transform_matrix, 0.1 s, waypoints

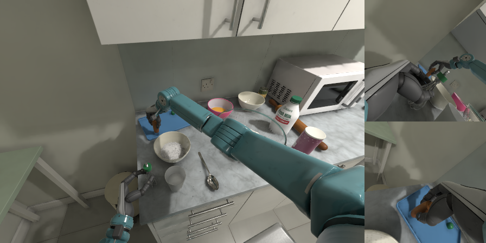R 665 -107 72, 0 0 -100, 91 41 0, 22, tips 15 27 124, 22 65 125, 4 64 125. L 409 -16 73, 39 -92 3, -92 -39 -2, 17, tips 16 -29 124, 22 -59 125, 5 -63 125. Base. Head -22 41. Camera 117 -32 558, 70 -28 -66, -37 -93 0
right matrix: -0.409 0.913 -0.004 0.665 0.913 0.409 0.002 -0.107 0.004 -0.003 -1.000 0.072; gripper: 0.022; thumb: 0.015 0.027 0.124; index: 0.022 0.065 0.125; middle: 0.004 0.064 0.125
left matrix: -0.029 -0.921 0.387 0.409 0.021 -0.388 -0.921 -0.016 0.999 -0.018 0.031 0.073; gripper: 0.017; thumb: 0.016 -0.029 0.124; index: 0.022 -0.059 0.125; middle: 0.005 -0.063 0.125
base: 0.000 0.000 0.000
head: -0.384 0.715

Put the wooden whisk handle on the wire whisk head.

right matrix: -0.407 0.914 0.003 0.653 0.914 0.407 0.001 -0.103 0.000 0.003 -1.000 0.114; gripper: 0.007; thumb: 0.016 0.040 0.121; index: 0.021 0.058 0.123; middle: 0.004 0.058 0.123
left matrix: -0.017 -0.922 0.387 0.409 0.016 -0.388 -0.922 -0.017 1.000 -0.009 0.021 0.072; gripper: 0.002; thumb: 0.016 -0.053 0.116; index: 0.020 -0.045 0.119; middle: 0.005 -0.052 0.120
head: -0.382 0.715
